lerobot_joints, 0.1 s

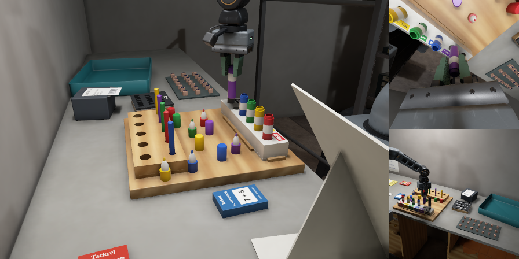R joints 38 16 112 0 52 -91, 382 -250 176, 0 0 -100, 80 -60 0, 21. Torso joints 464. Base. Camera 610 550 386, -14 -90 -42, -99 16 -2
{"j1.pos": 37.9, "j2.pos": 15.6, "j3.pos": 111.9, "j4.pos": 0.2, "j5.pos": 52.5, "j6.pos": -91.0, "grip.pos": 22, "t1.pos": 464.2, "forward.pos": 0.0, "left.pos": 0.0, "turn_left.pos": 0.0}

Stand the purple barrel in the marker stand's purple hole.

{"j1.pos": 39.9, "j2.pos": 15.7, "j3.pos": 114.8, "j4.pos": 0.0, "j5.pos": 49.4, "j6.pos": -97.9, "grip.pos": 0, "t1.pos": 464.2, "forward.pos": 0.0, "left.pos": 0.0, "turn_left.pos": 0.0}
